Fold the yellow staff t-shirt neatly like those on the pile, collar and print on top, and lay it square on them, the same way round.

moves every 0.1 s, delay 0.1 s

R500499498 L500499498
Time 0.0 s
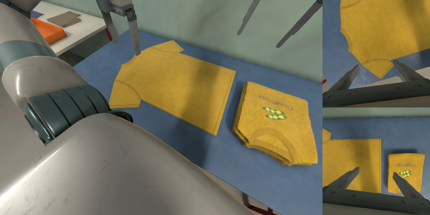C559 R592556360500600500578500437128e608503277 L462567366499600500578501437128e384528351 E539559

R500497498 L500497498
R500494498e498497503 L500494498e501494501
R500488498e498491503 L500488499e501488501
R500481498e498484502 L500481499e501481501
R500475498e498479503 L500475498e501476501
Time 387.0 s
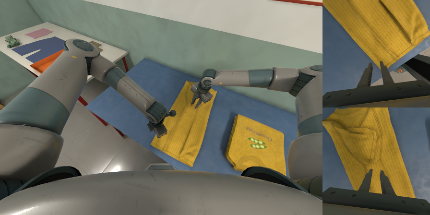C556 R558661360498600505554505416028e628564318 L493661311499600505548505412028e426556343 E500556

R457501458502521501504 L476502522502518501500
R457502458501521502500 L477502522502518500500
R458502459501521502500 L477502522503518501500
R460502461501520502500 L478501522503517501500e475491495
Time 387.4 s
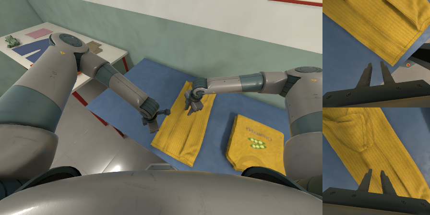C556 R544662347499600508533508406032e623569322 L485662318499600507529507404031e418552342 E500556

R462501463502519501500 L479501520502516501500e473498493
R467501467502517501500 L482501518502514500500e474501493
R471501472501514501503 L484501515501512500503e478500494
R478500478501511501500 L487501511501509500500e483501495
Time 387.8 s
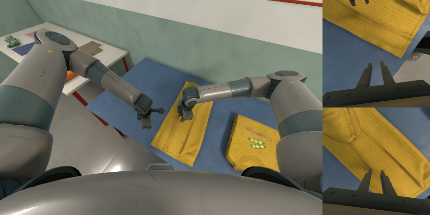C556 R532663335499599510512510401032e614576326 L479662325500600509510509401031e410550340 E500556

R483500483500508500500 L491500508501507501500e486502496
R490500489500505500500 L494500505
hold
L499500500
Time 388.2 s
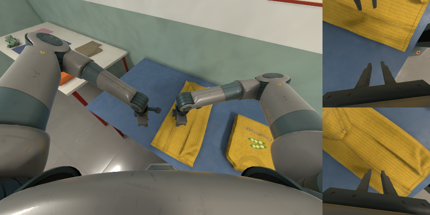C556 R526663329500599511501511401035e609580328 L476663329500599510501510401034e406550338 E500556

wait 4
R500499499
hold
R501499499
hold
hold
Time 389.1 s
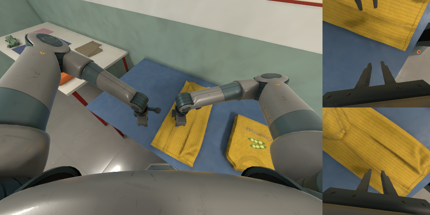C556 R525663329500599511501511401035e608580328 L475663329500599510501510401034e405551338 E500556

hold
hold
B495503492
B486508478
B476515463
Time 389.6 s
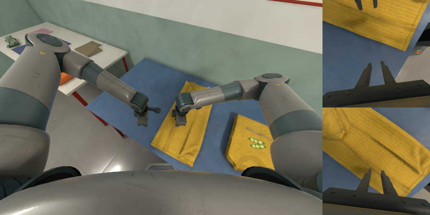C556 R526663329500599510501510401035e608580327 L475663329500599510501510401034e405551337 E500556

B468521450
B462526439
R498499498 B458529432
B457530429
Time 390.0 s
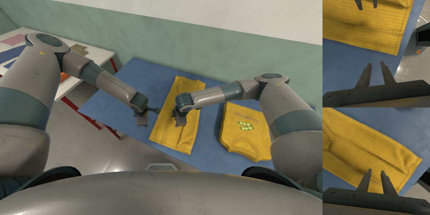C556 R526663328500599511501511401035e608580328 L475663328500599510501510401034e405551338 E500556

B458529430
B461527435
B465524443
B472519453
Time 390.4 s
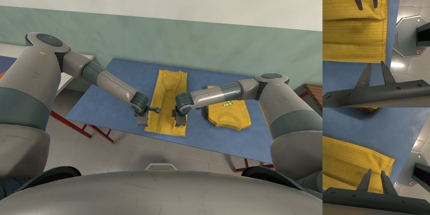C556 R526663329500599511501511401035e608580328 L475663329500599510501510401034e405551339 E500556

B480513467
B490506483
hold
hold
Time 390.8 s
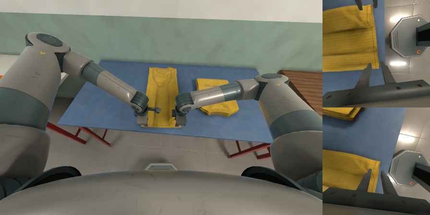C556 R526663330500599511501511401035e609580329 L476663330500599511501511401034e406551340 E500556

hold
hold
hold
hold
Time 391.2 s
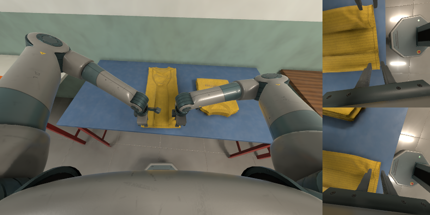C556 R526663329500599510501510401035e608580327 L475663329500599510501510401034e405551337 E500556

hold
hold
R500502500 L500502500
R499505500 L499505499
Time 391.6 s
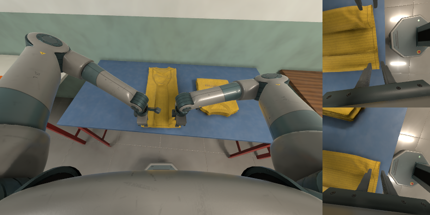C556 R526663329500599511501511401035e608580328 L475663329500599510501510401034e405551338 E500556

R498510500 L499510500
R497515500 L498515500500501500500
R496520500500501500500 L498520502e496524497
R496523501 L498523502e490530495
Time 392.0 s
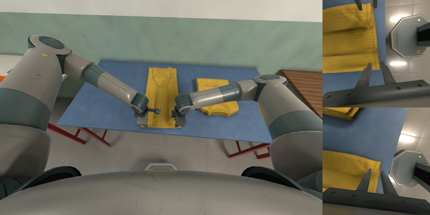C556 R525666330500599511501511401035e608582328 L475666329500599510501510401034e405553338 E500556

R496523502 L498523502e491532494
R496520501 L498521502e495523496
R497516501 L499516501501501500500
R498512500 L499512500
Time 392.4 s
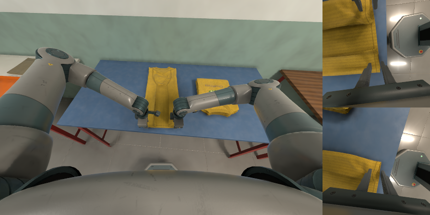C556 R524673330500599510500510401035e606586327 L475673330500600510500510400034e403562336 E500556

L500507500
hold
hold
hold
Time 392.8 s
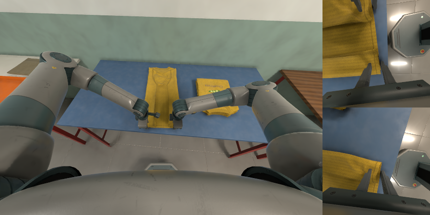C556 R523677330500599510500510401035e605589326 L474677331500599511499511401034e403565336 E500556

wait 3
L501499499
hold
hold
L500499499
hold
hold
R500500499
R500501500 L500501499
R500502500 L500502500
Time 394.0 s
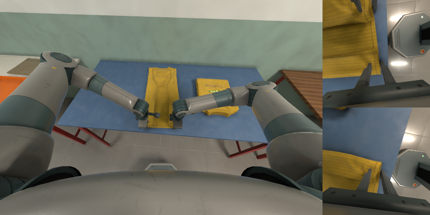C556 R523677330500599511500511401035e605589326 L475677331500599511499511401034e404565336 E500556

R500503500 L500503500
R500503499 L500503500
R500503499
R500503499 L500502499
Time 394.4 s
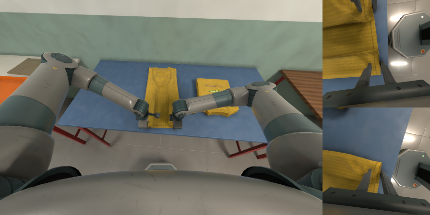C556 R523678331500599511500511401035e605589326 L475678331500599511499511401034e404565336 E500556

L500502499
hold
hold
R500502499 L500502499500500500503
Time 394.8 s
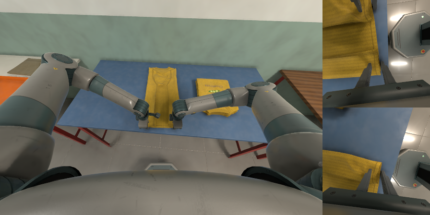C556 R523678331500599510500510401035e605589327 L475678331500599511499511401034e404566337 E500556

L500502499500500500503
hold
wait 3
R500502500500500500494 L500502499500500499495
R500502501 L500502500
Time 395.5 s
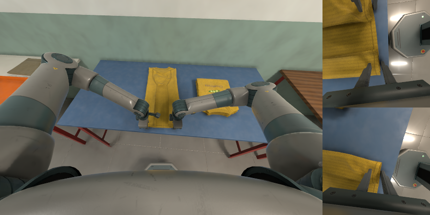C556 R523678331500599510500510401035e605589326 L475678331500599511499511401037e404565337 E500556

R500501502500501500495 L499501502500500500492
R500501503 L499501503
R500502503500500500494 L499501503500500500496
R500502504500500500500 L500502504
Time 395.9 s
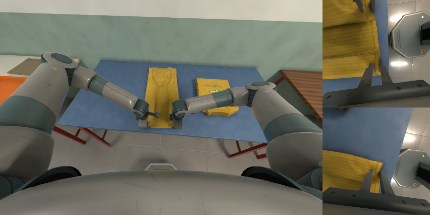C556 R523678331500599510499510401025e605589327 L475678332500599510499510401024e404565337 E500556

R500502503500500500495 L500502504500500500494
R500502504 L500501504
R500502503500500500495 L500501503500500500495
R501502504 L499502504
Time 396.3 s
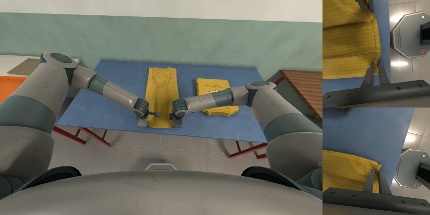C556 R523678333500599511499511401015e605589327 L475678333500599511499511401015e404565337 E500556

R501502503500500500496 L499502503500500500496
R501502503 L499502504
R501502502
L500501502
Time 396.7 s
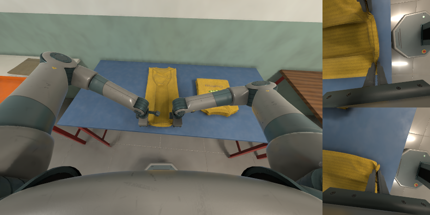C556 R523678334500599511499511401007e605588327 L475678334500599511499511401007e403565337 E500556

hold
L500502501
hold
hold
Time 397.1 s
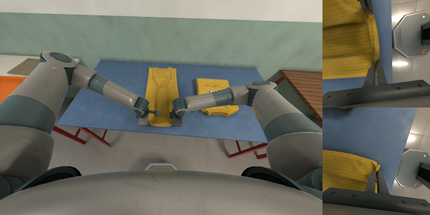C556 R523678334500599511499511401007e605588327 L475678335500599511499511401007e404565337 E500556

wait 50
R501501500 L499499499
R501498498 L499497498
R501495497 L499494496
R500491494 L499490494
R500490491499500499500 L499489491500499500500
R500490487 L499489488
